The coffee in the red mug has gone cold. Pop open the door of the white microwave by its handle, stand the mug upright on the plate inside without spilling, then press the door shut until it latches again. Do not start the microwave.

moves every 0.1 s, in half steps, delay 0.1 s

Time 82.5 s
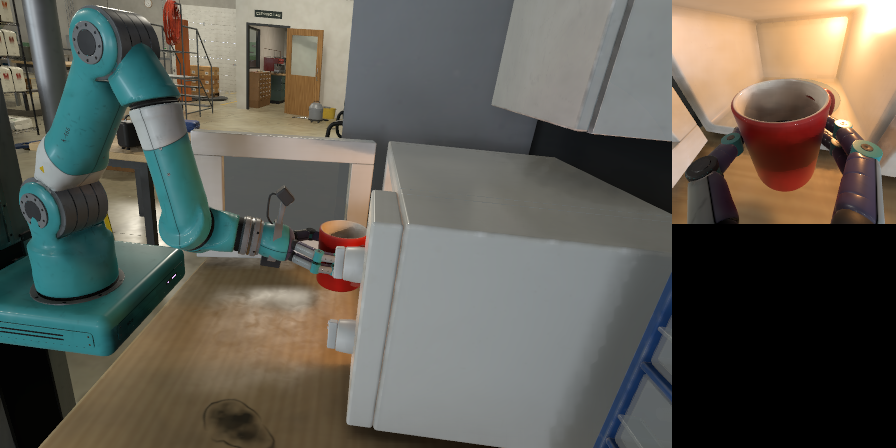C521 R505570398597517514515500401071t500456622i510541623m490541623e424500400

R541498503
R554498503500502500500
R568498505
R578498507500502500500
R584498507500502500500
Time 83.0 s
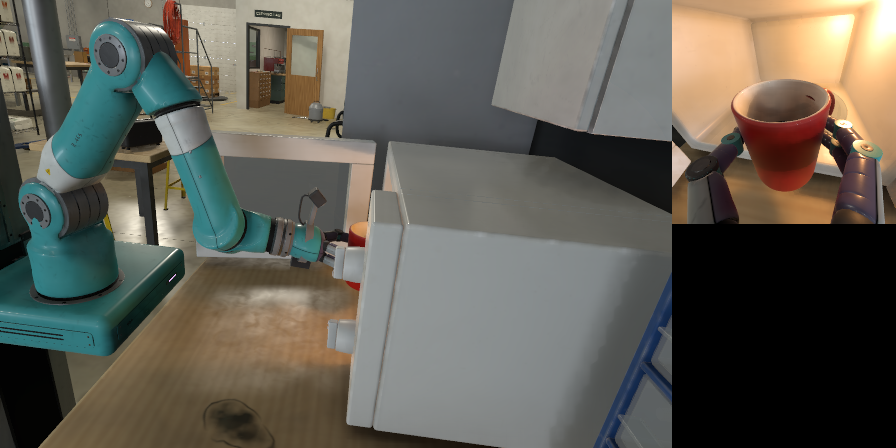C521 R519570399598517514514500401071t500456622i510541623m490541623e429503401

R586498507498504499500
R586498507
R586498507500504500500
R582496506
R572496505
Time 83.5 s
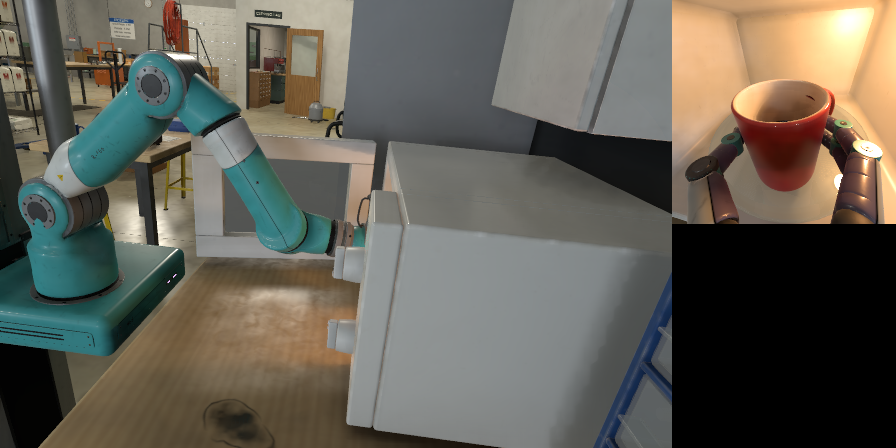C521 R542570401598518511511500401071t500456622i510541623m490541623e440511403

R558498504501502498500
R544498502
R529500501
R518502502
R512504502
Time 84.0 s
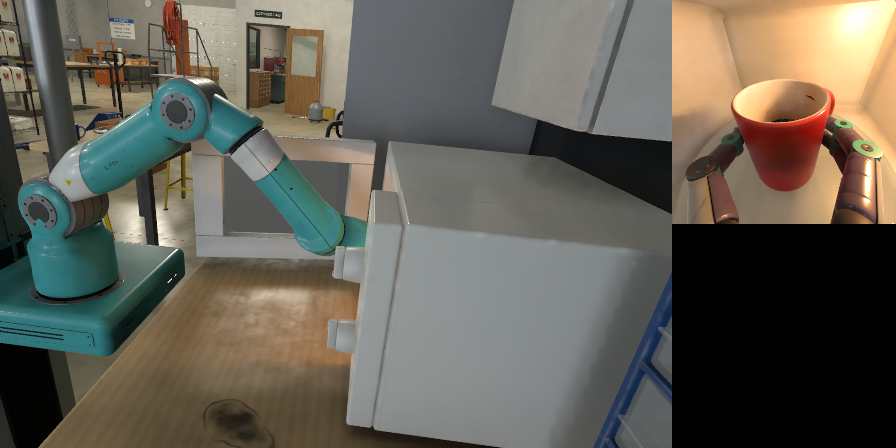C521 R554570402598517510510500401071t500456622i510541623m490541623e447519404

R508508501
R504510499500502500500
R502510501
R502506501
Rt500528496i500477497m500477497
